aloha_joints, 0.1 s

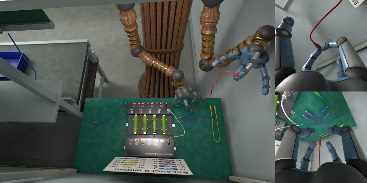R joints -35 -1 -12 109 -1 -78 -44, 482 180 194, 35 35 -87, -7 93 35, 60, tips 0 -40 179, 40 0 179, 0 40 179, -40 0 179. L joints 9 21 34 146 73 -96 -15, 572 298 767, 82 -57 0, -5 -7 -100, 4, tips 0 13 161, 116 0 177, 0 -11 161, -116 0 176. Torso joints 623. Base. Camera 934 -63 1466, -39 -11 -92, -4 99 -10
[0.153, 0.361, 0.597, 2.541, 1.273, -1.680, -0.253, 0.02, 0.000, 0.013, 0.161, 0.116, 0.000, 0.177, 0.000, -0.011, 0.161, -0.116, 0.000, 0.176, -0.613, -0.021, -0.202, 1.904, -0.019, -1.360, -0.760, 0.31, 0.000, -0.040, 0.179, 0.040, 0.000, 0.179, 0.000, 0.040, 0.179, -0.040, 0.000, 0.179, 0.623, 0.000, 0.000, 0.000]

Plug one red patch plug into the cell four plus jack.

[0.153, 0.361, 0.597, 2.541, 1.273, -1.680, -0.252, 0.00, 0.000, 0.003, 0.153, 0.116, 0.000, 0.177, -0.001, 0.005, 0.149, -0.115, 0.000, 0.177, -0.613, -0.029, -0.201, 1.898, -0.026, -1.317, -0.763, 0.29, 0.000, -0.037, 0.179, 0.036, 0.000, 0.179, 0.000, 0.037, 0.179, -0.036, 0.000, 0.179, 0.623, 0.000, 0.000, 0.000]
